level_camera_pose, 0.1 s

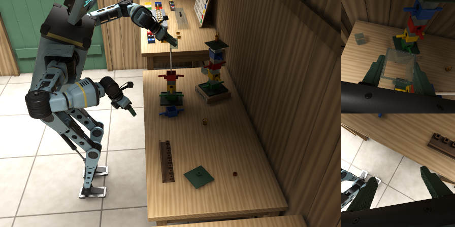R -227 995 1316, 30 90 31, 71 1 -70, 80. L 12 868 1819, 76 65 2, 3 0 -100, 47. Base. Camera 1968, -1 61 79, 100 1 0
R443749579530590531571501430080 L503717705576565502503500400047 B500500500

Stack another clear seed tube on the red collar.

L505707697576565501501499400038
